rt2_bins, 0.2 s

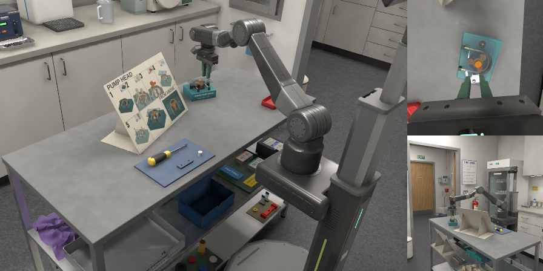R 764 -168 109, 0 0 -100, 100 2 0, 20. Base. Camera -496 1096 901, 59 -60 -54, -68 -73 6

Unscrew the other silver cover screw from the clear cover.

0 127 124 127 128 128 46 209 128 128 128
